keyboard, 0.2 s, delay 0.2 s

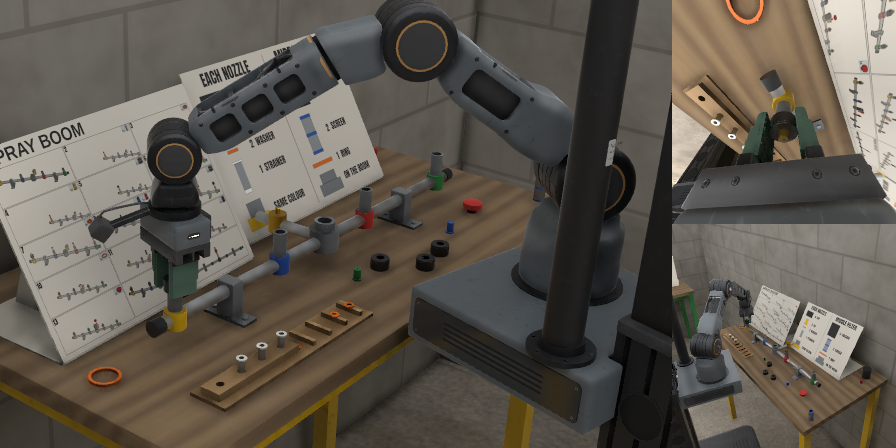R -180 697 1351, 0 100 1, -61 -1 79, 29. Base. Camera 798, 2 41 91, 100 -5 0

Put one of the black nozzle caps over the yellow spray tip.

> e25 x28
